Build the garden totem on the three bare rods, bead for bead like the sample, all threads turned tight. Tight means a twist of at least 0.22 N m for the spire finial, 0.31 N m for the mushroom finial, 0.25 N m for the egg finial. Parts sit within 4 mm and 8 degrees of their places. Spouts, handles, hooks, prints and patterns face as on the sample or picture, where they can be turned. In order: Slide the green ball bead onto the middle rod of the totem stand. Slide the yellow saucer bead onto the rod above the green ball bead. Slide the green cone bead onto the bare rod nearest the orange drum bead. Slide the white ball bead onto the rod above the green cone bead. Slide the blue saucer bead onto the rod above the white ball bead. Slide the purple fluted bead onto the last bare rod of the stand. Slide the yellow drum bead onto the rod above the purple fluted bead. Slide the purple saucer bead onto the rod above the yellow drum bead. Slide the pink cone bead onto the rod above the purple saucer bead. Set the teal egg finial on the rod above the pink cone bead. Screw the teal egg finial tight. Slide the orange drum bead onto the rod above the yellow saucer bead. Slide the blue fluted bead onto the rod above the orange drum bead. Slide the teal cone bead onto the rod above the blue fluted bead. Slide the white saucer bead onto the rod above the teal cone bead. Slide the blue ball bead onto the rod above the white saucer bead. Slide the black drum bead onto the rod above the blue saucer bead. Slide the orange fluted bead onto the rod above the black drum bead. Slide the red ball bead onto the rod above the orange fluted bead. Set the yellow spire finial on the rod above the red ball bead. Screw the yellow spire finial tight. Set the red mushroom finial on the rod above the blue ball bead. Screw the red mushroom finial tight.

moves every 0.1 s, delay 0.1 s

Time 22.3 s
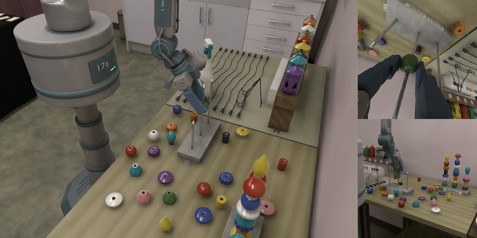C538 R528645450556582486524500597039e486498461

R498545500
R498540500
R498530500
R498519500500500500510
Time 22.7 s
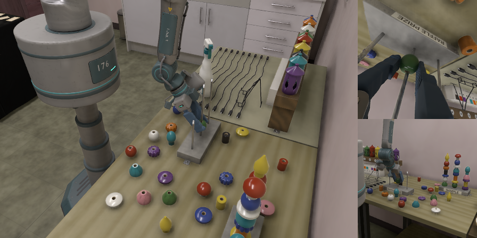C538 R528666450556582487524500597039e493518457

R498508500500500500508
hold
hold
hold
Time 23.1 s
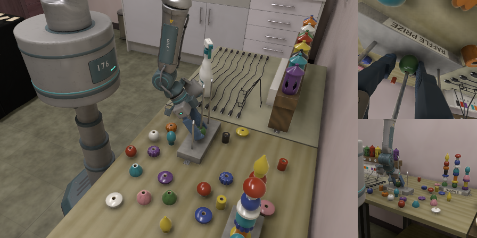C538 R527672450556582487524500597048e495524457

hold
hold
R499498500
hold
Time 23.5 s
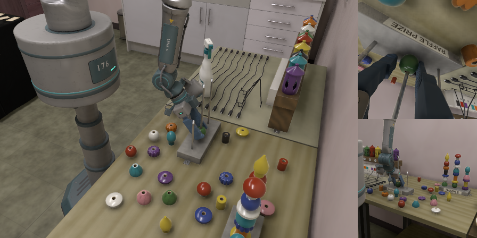C538 R527672450556582487524500597047e495524457

hold
R494493503
R487487505
R478480507499499501500
R471474507499498503500
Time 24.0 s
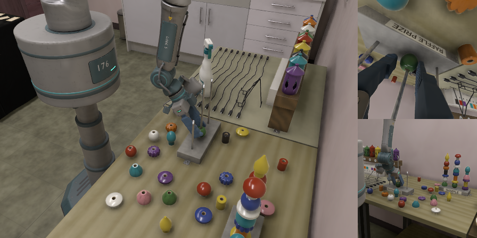C538 R525669451556582487524500597047e494522457

R468470507497495508500
R468469507495492512500
R471466507495489514500
R476464505494488513500
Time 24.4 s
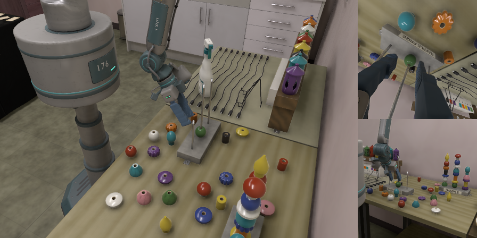C538 R512657454548587486517506598047e490507459

R486461500494488512500
R497460494494487510500
R510463482494487509500
R518471469494488509500
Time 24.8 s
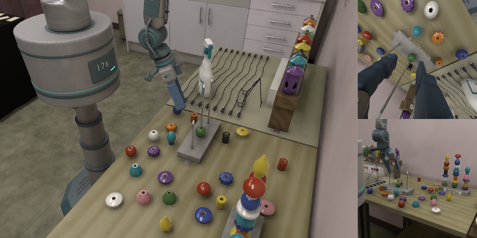C538 R506641454535593486496516599047e481486464

R525481461496489509500
R528488459498489509500
R528493465499488508500
R527494473501488506500
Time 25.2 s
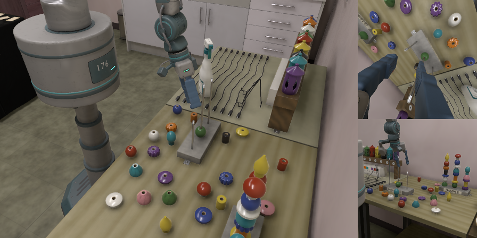C538 R516632439525596486477520595047e474480461

R528495481502488505500
R532495488504486504500
R534495497505483503500
R534495505505482502500
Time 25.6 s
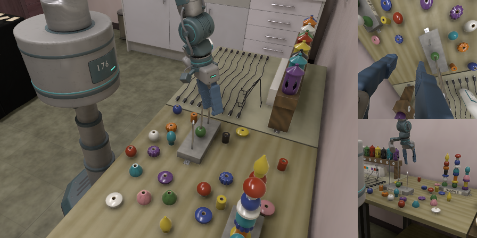C538 R529630430519598494457513589047e475484457

R531496512505483502517
R528496516506483501500
R526498518507483500500
R525500518507483500500
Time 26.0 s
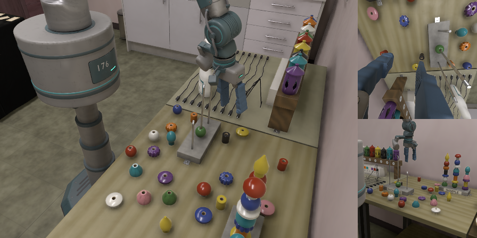C538 R543628434515599507435504576064e480490457

R525504518507484500500
R523510517508484500500
R520517515509484499500
R515523513510485499500
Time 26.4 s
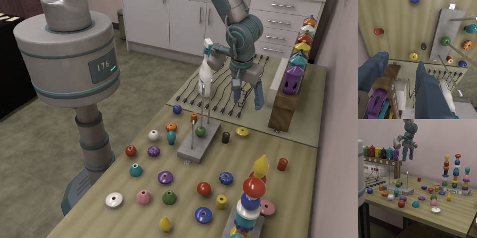C538 R554630441511597522418496557064e486501457

R510528510511485499500
R506532507511486498500
R502536505511487497500
R499538504512487496500
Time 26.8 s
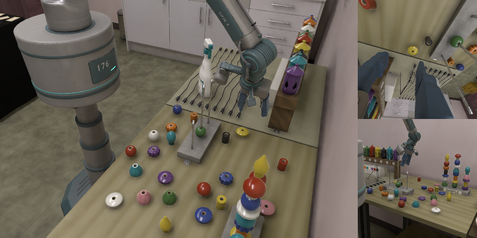C538 R560643446505592538407490535064e492521453

R498538505512487496500
R498536508510488495500
R499531511508490495500
R499523511505494496500
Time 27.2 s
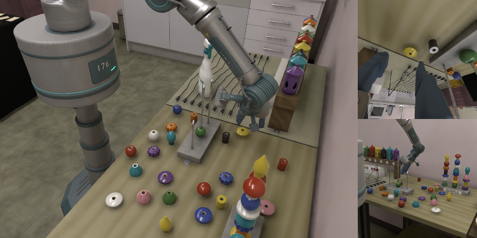C538 R560659448500584554401491514064e493547449

R498514508
R498505504
hold
hold
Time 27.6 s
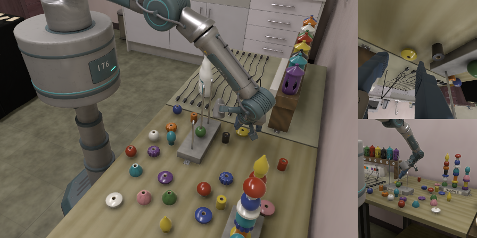C538 R560667451500582558401494508064e492557450

hold
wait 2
R498497502
hold
hold
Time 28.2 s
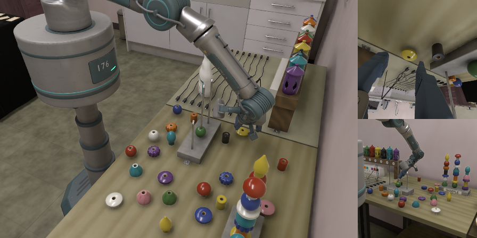C538 R560667451500582558401494508064e492556450

hold
R499504506
R499511513
R499520519
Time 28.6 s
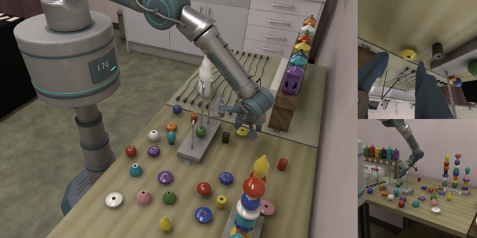C538 R560667452500582558401494508064e492557450

R500525521
R500522518
R501514512
R501506506
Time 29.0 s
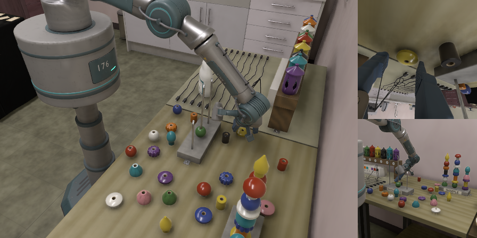C538 R561677460499582558401494508064e493565455

hold
hold
R498498500500500499460
R498499500500500499460
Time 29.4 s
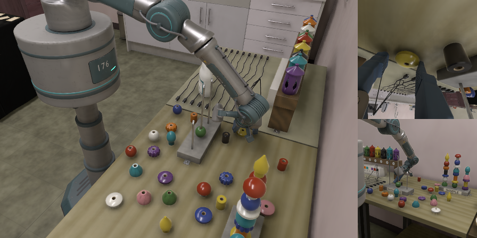C538 R561679461500582558401494508064e493567456

R498499500500500500460
R498498501500500500460
R498498501500500500490
R499498501500500500490
